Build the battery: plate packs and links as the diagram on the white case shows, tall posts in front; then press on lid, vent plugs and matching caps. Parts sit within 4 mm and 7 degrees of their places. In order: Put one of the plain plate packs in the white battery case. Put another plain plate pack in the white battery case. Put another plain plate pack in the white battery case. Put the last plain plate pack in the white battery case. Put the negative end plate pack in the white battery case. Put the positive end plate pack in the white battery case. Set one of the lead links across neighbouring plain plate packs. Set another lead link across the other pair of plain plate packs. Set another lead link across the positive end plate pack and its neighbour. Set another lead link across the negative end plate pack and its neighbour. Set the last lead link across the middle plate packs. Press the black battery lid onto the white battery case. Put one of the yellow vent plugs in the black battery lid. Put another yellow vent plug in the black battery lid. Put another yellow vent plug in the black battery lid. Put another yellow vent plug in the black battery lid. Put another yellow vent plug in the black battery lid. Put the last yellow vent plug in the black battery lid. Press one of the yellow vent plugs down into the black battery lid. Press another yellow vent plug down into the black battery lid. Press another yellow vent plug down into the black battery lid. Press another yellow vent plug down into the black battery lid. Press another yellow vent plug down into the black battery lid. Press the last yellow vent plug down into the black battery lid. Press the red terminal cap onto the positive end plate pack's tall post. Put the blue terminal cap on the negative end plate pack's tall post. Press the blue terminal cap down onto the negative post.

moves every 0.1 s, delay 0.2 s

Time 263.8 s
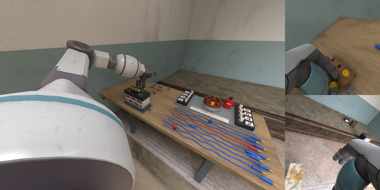C531 R667535232500600500594500533119t521486652i530630654m506630655e613551137 L496616465500600501556500417021t521463653i534422655m509421654e420522382 E570531

Lt500495500i500506500m500505500
Lt500501500i500506500m500505500
Li500506500m500505500
Li500507500m500505500
Lt501495499i499502499m500501499
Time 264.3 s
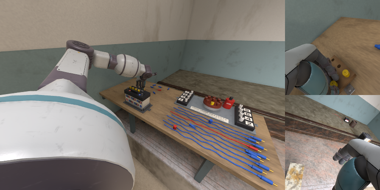C531 R667535232500600500594500533119t521486652i530630654m506630655e613551138 L496616465500600501556500417011t521460654i534429655m509428655e420522382 E570531

Lt501488497i499503498m499502498
Lt502483495i498504497m499503497
Lt501484495i498506497m499505497
L500499500t501486496m500506498
L499496500i499507498
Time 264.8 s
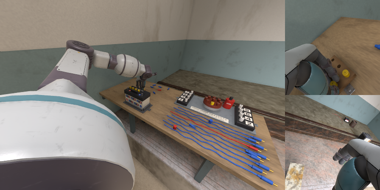C531 R667535232500600500594500533119t521486652i530630654m506630655e613551137 L496616465500600501556500417007t521457653i534431655m509429654e420522382 E570531

L499493500
L500489500
L500482499
L500474497
L501466491500499500500e492488494
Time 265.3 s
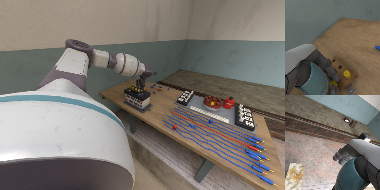C531 R667535232500600500594500533119t521486652i530630654m506630655e613551137 L496613465500600501556500417006t521457653i534431655m509429654e419520381 E570531

L501462484500497500500
L501460475500496501500
L502463466500495501500
L503468458500494501500
L502475454500493501500
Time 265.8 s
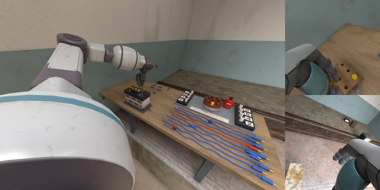C531 R667535232500600500594500533119t521486652i530630654m506630655e613551137 L496593455500600502560501420006t521457653i534431655m509429654e415511377 E570531

L502480451500493501500
L502485450499492501500
L502490448499492501500
L502493449499492501500
L502497454500493501500e503487496
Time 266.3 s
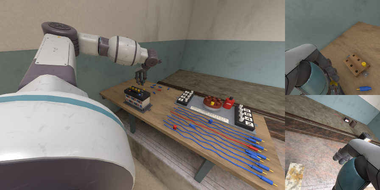C531 R667535232500600500594500533119t521486652i530630654m506630655e613551137 L497583430499600503570503429006t521457653i534431655m509429654e411503372 E570531

L502500462499494501500e506484496
L502503472499495501500e509480496
L502505482e508481496
L501504491e507488498
Le502496499
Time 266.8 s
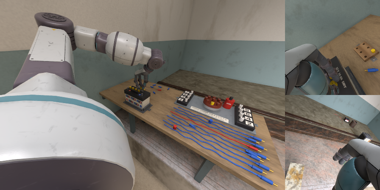C531 R667535232500600500594500533119t521486652i530630654m506630655e613551138 L497583413497600504576504436006t521457653i534431655m509429654e414495370 E570531

hold
hold
L501503500
L502507499500499501500
L502509499
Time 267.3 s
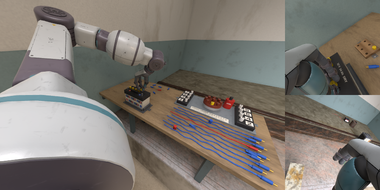C531 R667535232500600500594500533119t521486652i530630654m506630655e613551137 L498584412497600503576504436006t521457653i534431655m509429654e414494370 E570531

L501509500500500501500
L500507500
L500506500
L500505500
L500504500
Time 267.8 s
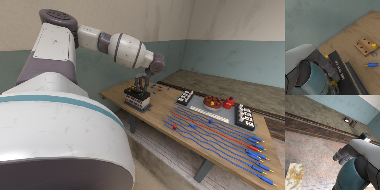C531 R667535232500600500594500533119t521486652i530630654m506630655e613551137 L498587412496600503577505436006t521457653i534431655m509429654e416496372 E570531

L500503500
L500503500
hold
hold
Lt500488496
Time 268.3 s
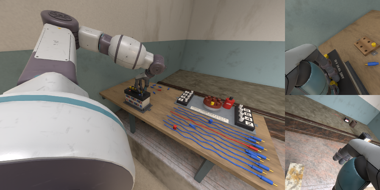C531 R667535232500600500594500533119t521486652i530630654m506630655e613551138 L498589412496600503577505436006t521457653i534431655m509429654e416497372 E570531

Lt500494499i499503499m500503499
Lt501500500i500499500m500499500
Lt500501500
Li500499500m500499500
Lt500501500m500499500
Lt500502500i500499500m500498500
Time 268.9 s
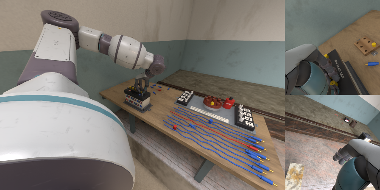C531 R667535232500600500594500533119t521486652i530630654m506630655e613551138 L498589412496600503577505436009t522458653i534430655m509429654e416497372 E570531

Lt500504500i500496500m500495500
Lt499505500m500494501
Lt499505500
Lt499505500m501494501
L501501500t500502500i500501499
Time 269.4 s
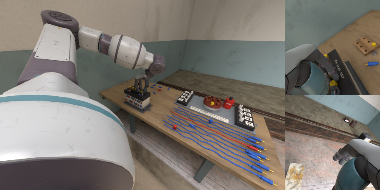C531 R667535232500600500594500533119t521486652i530630654m506630655e613551138 L498589412496600503577505436015t521461653i534426655m508427653e416497372 E570531

L502501500t500498500i500501500m501494502
L501499501t500496500
L499497502
L499493502t500498500m501496502
L499490502
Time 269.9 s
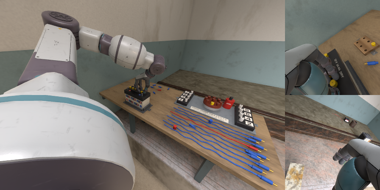C531 R667535232500600500594500533119t521486652i530630654m506630655e613551138 L498588411496600503577505436016t521461653i534426655m509424654e416497372 E570531

L500488506500503500500
L501489513500507500500m500501500
L502492522500511500500i500497499m499502499
L502496529499514499500
L502498534499516499500i499497500
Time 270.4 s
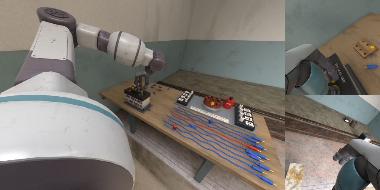C531 R667535232500600500594500533119t521486652i530630654m506630655e613551137 L499583415496600503572505431016t521460653i534427655m510421655e415494370 E570531

L502500537500518499500m500501500
L502501538500519499500
L503502539500519499500
L503504539500519499500
L503506539501519499500
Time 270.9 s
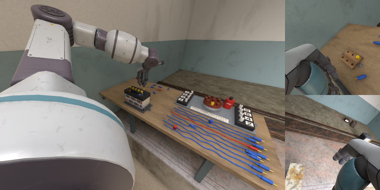C531 R667535232500600500594500533119t521486652i530630654m506630655e613551137 L500583433497600501549503413016t521460653i533423655m509423655e412494369 E570531

L503507540501519498500
L503510539500519498500
L502513539500519499500
L503515539500519499500
L503520539500519499500
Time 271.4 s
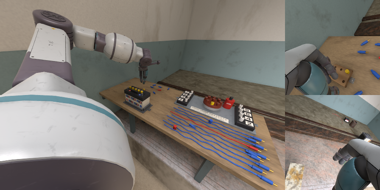C531 R667535232500600500594500533119t521486652i530630654m506630655e613551137 L502588455499600501514501401016t521460653i533423655m509423655e411499371 E570531

L503527539500519499500
L502532534500517499500
L502534525500512499500
L502530514501507499500
L501524506
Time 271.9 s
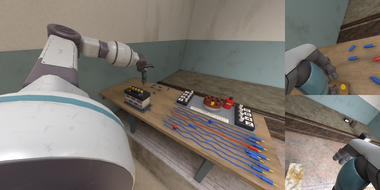C531 R667535232500600500594500533119t521486652i530630654m506630655e613551137 L503599471499600499485499401016t521460653i533423655m509423655e414510376 E570531

L500514502
hold
hold
L501501500500501500500t500501501i500499500m500499500
L501505499t500503501i500498500m500497500
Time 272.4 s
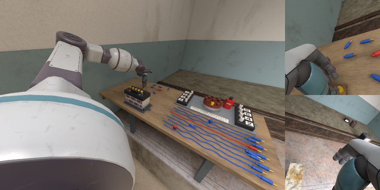C531 R667535232500600500594500533119t521486652i530630654m506630655e613551137 L503608474500600500482500402016t521460653i533423655m509423655e415513378 E570531

L500509499
L500512499t500502500
L500513500
L500513500
L500512500
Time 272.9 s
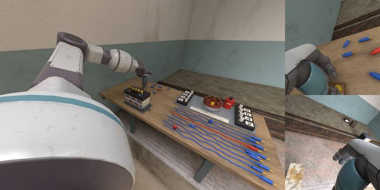C531 R667535232500600500594500533119t521486652i530630654m506630655e613551137 L504611474500600500481500402021t521463653i533421655m509421655e416515379 E570531

L500509500
L500506500
L500503500
hold
hold
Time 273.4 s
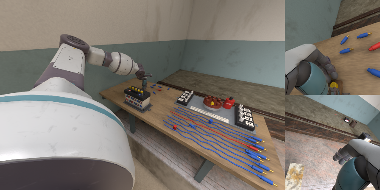C531 R667535232500600500594500533119t521486652i530630654m506630655e613551137 L504616474500600500481500402022t521463653i533421655m509420655e417517379 E570531

hold
Lt500498500i500502500m500502500
Lt500494500i500506500m500505500
Lm500505500
Lt500494500i500506500m500505500
Lt500499500i500506500m500505500
Li500506500m500505500
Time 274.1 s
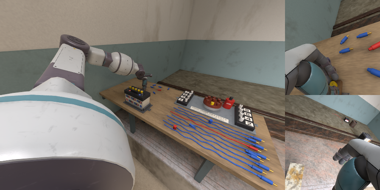C531 R667535232500600500594500533119t521486652i530630654m506630655e613551138 L504616474500600500481500402011t521459654i533428655m509426655e417517379 E570531

Li500506499m500501499
Lt500494499i500502499m500502499
Lt501488497i499503498m500503498
Lt502483495i499504498m499506497
Lt502483495i499506498m499507497
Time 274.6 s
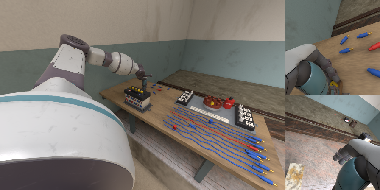C531 R667535232500600500594500533119t521486652i530630654m506630655e613551138 L504616474500600500481500402008t521458654i534432655m509428655e417517379 E570531

L500499501t501487496
L500497501t502486496
L500494501t502485495m500507497
L500489501i498506498
L500482499500499500500
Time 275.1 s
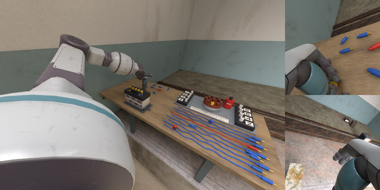C531 R667535232500600500594500533119t521486652i530630654m506630655e613551137 L504615473500600500481500402006t521457653i534432654m509428654e416516379 E570531

L500475495500498500500
L500468488500495500500
L500465480500491500500
L500466472500487500500
L501470466500485500500
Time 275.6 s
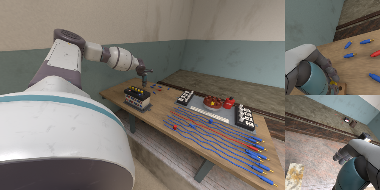C531 R667535232500600500594500533119t521486652i530630654m506630655e613551137 L503600468500600500490500400006t521456653i534432655m509428654e414509376 E570531

L501477463500483500500
L500481462500483500500e495487492
L500486462500483501500
L501487462500483501500
L501491462500483501500
